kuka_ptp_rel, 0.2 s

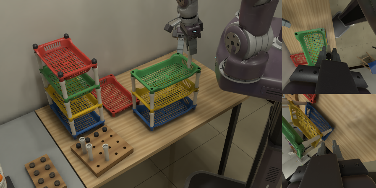R joints 37 59 42 60 32 53 -75, 362 -299 189, -10 61 -79, 14 -78 -61, 25. L joints -43 -4 60 92 16 35 -116, 259 -48 381, -14 -9 -99, -56 83 0, 22. Torso joints 950. Base. Camera 67 1008 1037, 28 -71 -64, -94 -35 -2

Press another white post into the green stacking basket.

R: PTP_REL {A1 -0.02, A2 -0.13, A3 0.09, A4 0.12, A5 0.05, A6 -0.10, A7 -0.05}
L: PTP_REL {A1 -6.81, A2 5.28, A3 -0.63, A4 -4.69, A5 -0.48, A6 0.08, A7 -0.26}
L: GRIP(0.0)
